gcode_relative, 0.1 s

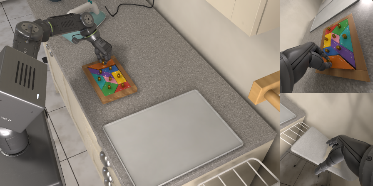R 460 -333 1185, 0 0 -100, 100 0 0, 81, tips 13 -10 103, 18 89 104, 3 90 105, -11 90 102, -24 88 86. L 416 590 953, -1 3 -100, -63 78 3, 3, tips 13 -27 104, 13 -48 106, 5 -37 56, -9 -35 50, -18 -33 46. Base. Camera 159 -494 1937, 25 63 -73, 93 -37 0

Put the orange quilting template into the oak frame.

T2 G91 G1 X0.0 Y0.0 Z0.0 A0.0 B0.0 C0.0 S0.5
